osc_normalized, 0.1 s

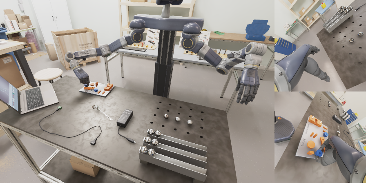R 471 -475 34, 0 1 -100, 21 98 1, 11, tips 15 28 124, 15 63 125, 6 45 63, -10 42 56, -22 42 51. L 431 533 205, 0 0 -100, -100 0 0, 96, tips 15 12 123, 21 -106 124, 4 -106 125, -13 -107 122, -28 -104 102. Base. Camera 1225 306 645, -76 -34 -56, -41 91 1

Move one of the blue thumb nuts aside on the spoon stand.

[0.000, 0.000, 0.000, 0.000, 0.000, 0.000, 1.00, -0.005, -0.023, 0.011, 0.000, 0.016, 0.006, 0.000, 0.000, 0.000, 0.001, 0.007, 0.002, 0.000, 0.000, 0.000, 0.000, 0.000, 0.000, 0.000, 0.000, 0.000, -1.00, 0.000, 0.000, 0.000, 0.000, 0.000, 0.000, 0.000, 0.000, 0.000, 0.000, 0.000, 0.000, 0.000, 0.000, 0.000, 0.000, 0.000, 0.000]
